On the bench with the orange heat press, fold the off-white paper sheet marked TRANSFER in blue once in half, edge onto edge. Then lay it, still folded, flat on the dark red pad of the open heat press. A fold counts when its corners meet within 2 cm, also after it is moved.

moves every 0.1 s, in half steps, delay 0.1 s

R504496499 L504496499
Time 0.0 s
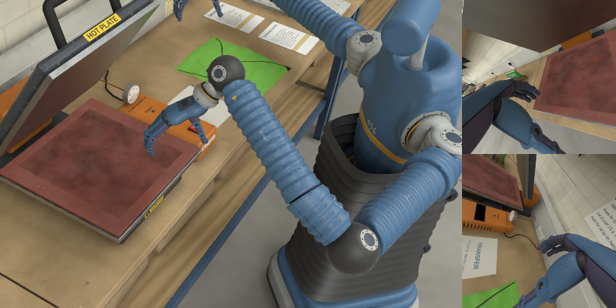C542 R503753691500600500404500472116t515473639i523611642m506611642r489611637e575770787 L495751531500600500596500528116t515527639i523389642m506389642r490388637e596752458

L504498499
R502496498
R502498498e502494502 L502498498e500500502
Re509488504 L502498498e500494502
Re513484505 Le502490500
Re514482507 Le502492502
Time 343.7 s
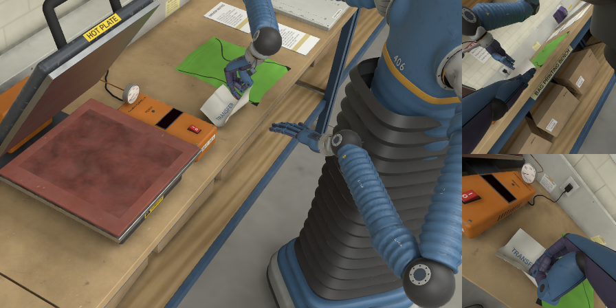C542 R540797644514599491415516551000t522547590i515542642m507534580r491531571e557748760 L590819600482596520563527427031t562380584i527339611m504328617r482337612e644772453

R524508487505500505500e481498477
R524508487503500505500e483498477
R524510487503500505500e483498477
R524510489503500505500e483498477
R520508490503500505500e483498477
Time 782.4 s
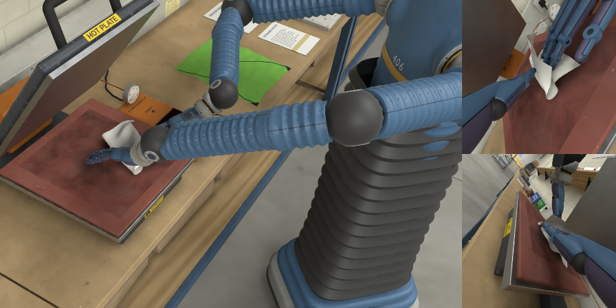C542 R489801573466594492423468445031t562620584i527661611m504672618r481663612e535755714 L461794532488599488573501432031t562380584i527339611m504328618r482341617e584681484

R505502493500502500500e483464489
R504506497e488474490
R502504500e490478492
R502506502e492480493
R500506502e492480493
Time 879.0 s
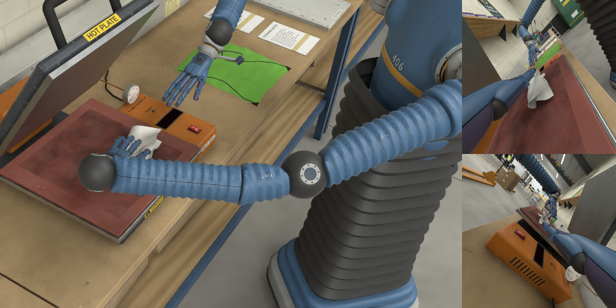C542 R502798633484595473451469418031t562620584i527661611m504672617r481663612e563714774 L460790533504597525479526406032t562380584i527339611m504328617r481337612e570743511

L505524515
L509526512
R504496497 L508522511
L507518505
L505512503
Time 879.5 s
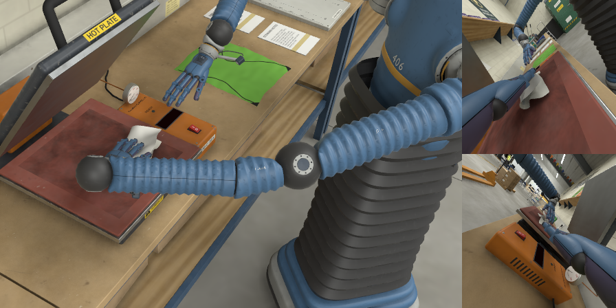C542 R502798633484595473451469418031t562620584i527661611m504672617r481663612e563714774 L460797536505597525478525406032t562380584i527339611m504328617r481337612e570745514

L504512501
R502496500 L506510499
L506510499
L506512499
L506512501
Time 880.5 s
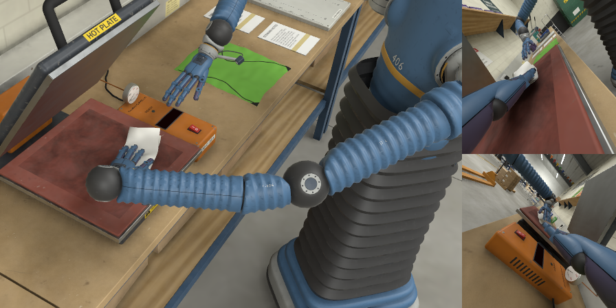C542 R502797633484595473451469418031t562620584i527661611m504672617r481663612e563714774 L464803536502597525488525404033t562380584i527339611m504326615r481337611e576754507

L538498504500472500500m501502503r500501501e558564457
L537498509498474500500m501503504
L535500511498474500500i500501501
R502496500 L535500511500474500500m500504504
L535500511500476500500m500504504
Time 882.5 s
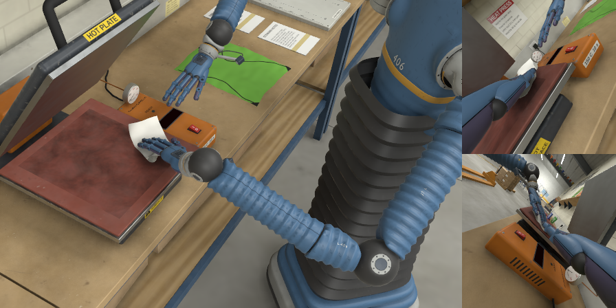C542 R502797633484595473452469418031t562620584i527661611m504672617r481663612e563714774 L492803553482597519561526425032t562380584i527339611m504327617r481338612e622788478

hold
hold
L510502510498492498500m502505504
L521502520498486498500
L524502526498484498500
L524500526498484498500
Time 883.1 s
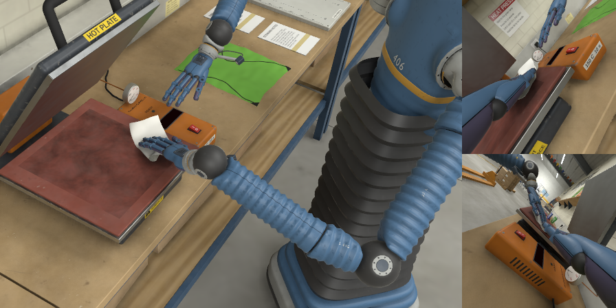C542 R502797633484595473451469418031t562620584i527661611m504672617r481663612e563714774 L494803556481597518566526429031t562380584i527339611m504328617r481338612e625790478

L522500526500484498500m501504505e508524517
L522502526498484498500e509536533
L520500528498484498500e508548547
L520500528498484498500e511572580
L520502528498484498500m500504504e513590610
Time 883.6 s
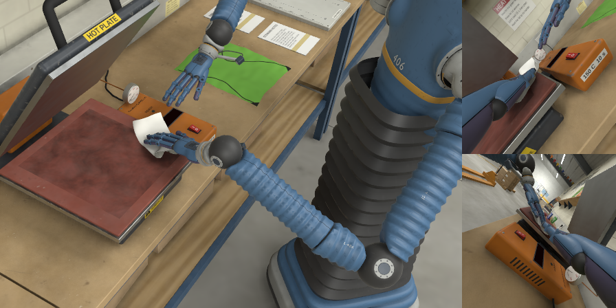C542 R502797633484595473451469418031t562620584i527661611m504672617r481663612e563714774 L499803562478596515576526440031t562380584i527339611m505328618r481338612e629802488

L520502528498484498500e513586620
L518498527498486498500e507568611
L515498521497488496500m501503504e504552597
L511494512497492496500e497532572
L505490503e493516544
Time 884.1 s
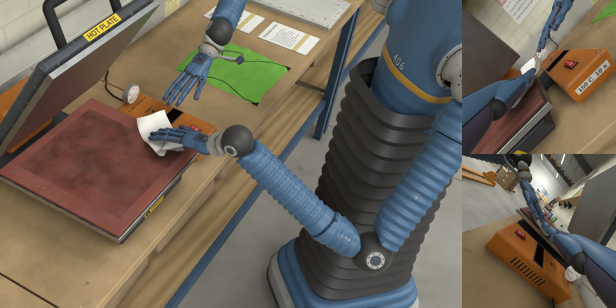C542 R502798633484595473451469418031t562620584i527661611m504672617r481663612e563714774 L502803569477596512582526450031t562380584i527339611m504329618r481338612e632818511

L502488498e490504520
L502486498
L502484498m500500501
L502484500m499498497
L504484499m499497496
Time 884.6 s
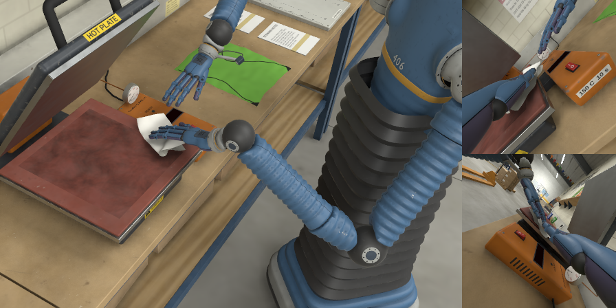C542 R502797633484595473451469418031t562620584i527661611m504672617r481663612e563714774 L503801569477597511583525451030t562380584i527339611m505331621r481338612e631819516

L504484499
L504482497
L503478495
L507472492
L509468492
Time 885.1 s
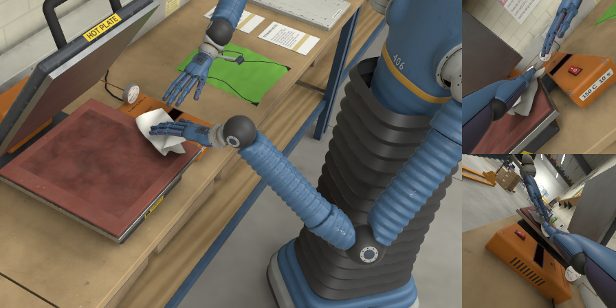C542 R502797633484595473451469418031t562620584i527661611m504672617r481663612e563714774 L503797569478597511583525451031t562380584i527339611m504328618r481338612e629818516

L508466490
L506466489500502500500
L499474476500512500500e483494508
L490480463500524500500e478494513
L485486456502534500500e474482493
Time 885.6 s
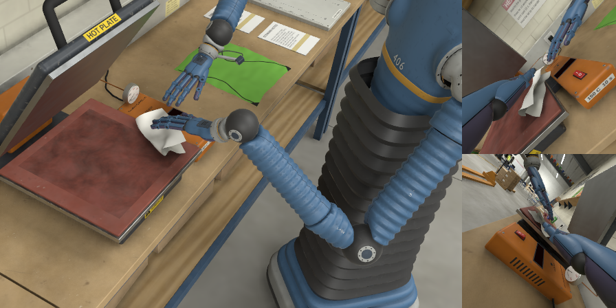C542 R502797633484595473452469418031t562620584i527661611m504672617r481663612e563714774 L504789566478597511581525448031t562380584i527339611m504328617r481338612e626816515

L484488452502538500500
L483488448500538500500
L483490448500538500500
L483490450502538500500
L482490451502536500500e465452460
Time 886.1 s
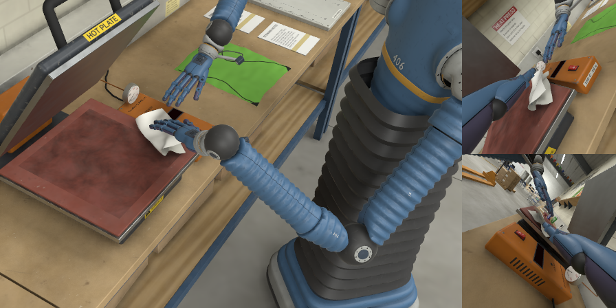C542 R502797633484595473451469418031t562620584i527661611m504672617r481663612e563714774 L498787553484597519557525421031t562380584i527339611m504328617r481338612e617807506

L482488451500536500500e463448459
L482488451500538500500
L484490452500538500500
L484490452500538500500
L482490453500538498500
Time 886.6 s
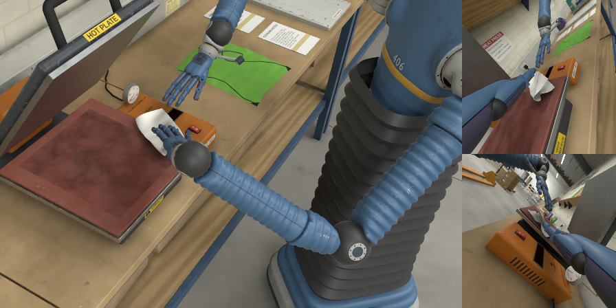C542 R502798633484595473451469418031t562620584i527661611m504672617r481663612e563714774 L494785541491597524529525408031t562380584i527339611m504328617r481338612e610796499

L483490457500534498500e454440485
L490492471500522500500e472458485
L499494488
hold
hold
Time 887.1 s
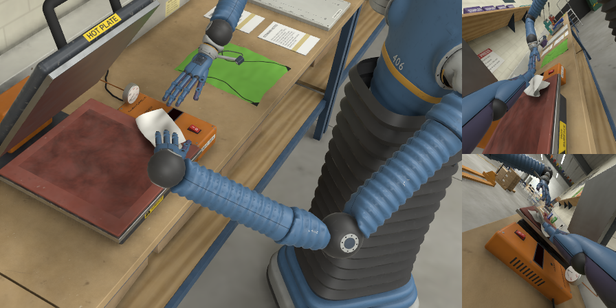C542 R502798633484595473452469418031t562620584i527661611m504672617r481663612e563714774 L490784533497597525506525403031t562380584i527339611m504328617r481338612e602785495

hold
hold
L504498497
L505498495
L503498495
hold
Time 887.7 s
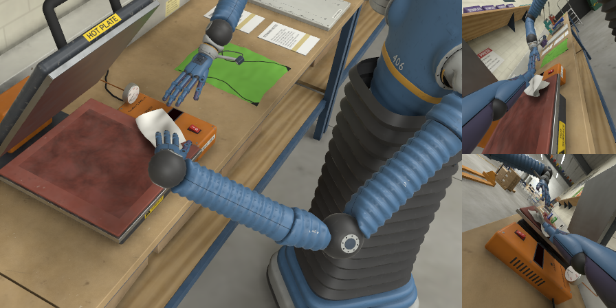C542 R502797633484595473451469418031t562620584i527661611m504672617r481663612e563714774 L491784532497597525507525403031t562380584i527339611m504328617r481338612e602785495

hold
hold
R513496503 L481504508500516500500e470468504
R524496509 L459510517500530500500e442436508
R531498510 L447510521500536502500e428418515
R534502505 L449510521500538502500e426414526
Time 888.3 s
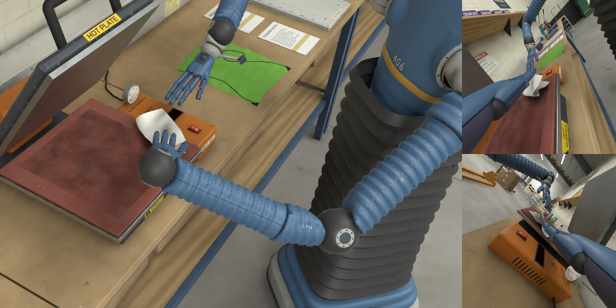C542 R505797634484595473451469418031t562620584i527661611m504672617r481663612e566715777 L485786535501597525493525404031t562380584i527339611m504328617r481338612e593775496

R539504492 L449510521500538502500e420410539
R541506481 L449510519500536500500e419404552
R541508473 L449512521500536502500e414396567
R541508473 L453510520500536502500e414388587
R541506473 L465512518498528502500e423402592
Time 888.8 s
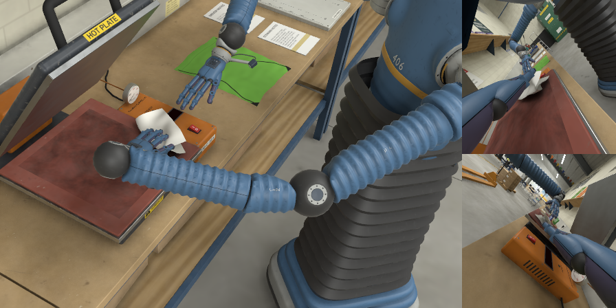C542 R514800631484595473451469418031t562620584i527661611m504672617r481662612e566720776 L471790541509596525460526412031t562380584i527339611m504328617r481338612e572749510

R540508475 L478514513498518502500e440424586
R527502482 L491520506
R511498492 L501520504
L507520503
L507514503
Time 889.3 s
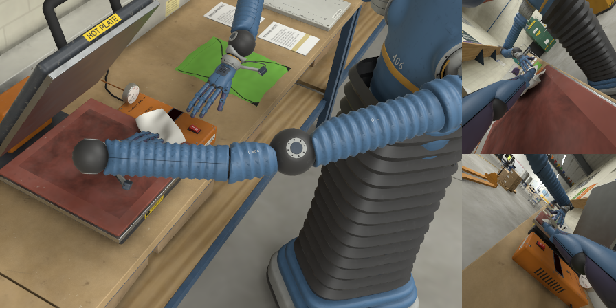C542 R520801627484595473451469418031t562620584i527661611m504672617r481662612e565723775 L466795543511597524450526417031t562380584i527339611m504328617r481338612e566741521

L507510503
L506508501
L506508501
L506506499
L506506499
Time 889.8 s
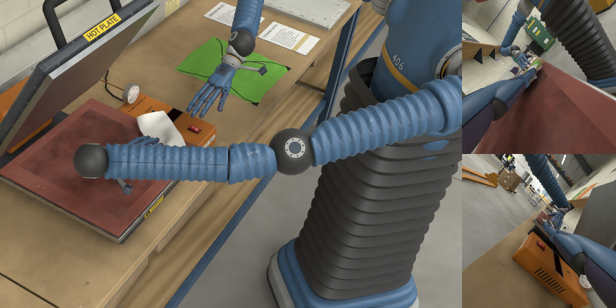C542 R520801627484595473451469418031t562620584i527661611m504672617r481662612e565723775 L466799544511597523450526417031t562380584i527339611m504328617r481338612e565742523

L508506500
R504496499 L509508502
L508508500
L506506501
L508506500
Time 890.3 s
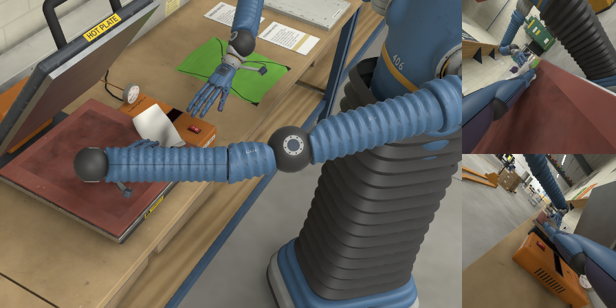C542 R521801627484595473451469418031t562620584i527661611m504672617r481662612e565723775 L466802544511597524450526417032t562380584i527339611m504327617r481338612e565741525

L514506499500496500500
L521506494498490500500
L525502491498486500500m500502502
L527500494498486502500i501501501m500503504
L526498499500484502500e537534443
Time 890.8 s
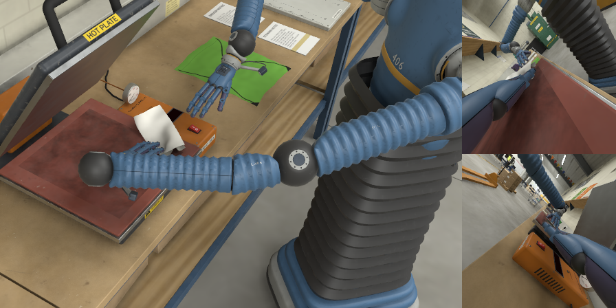C542 R521801627484595473451469418031t562620584i527661611m504672617r481662612e565723775 L468804543510597524455526414033t562380584i526338610m504326615r481338612e570749516

L527498501500484502500m501504505e533524444
L527500501498486500500m500504505e534524456
L527500501498486500500i501501501
L525500501498486500500m500504505
L525500501498486502500m500505505
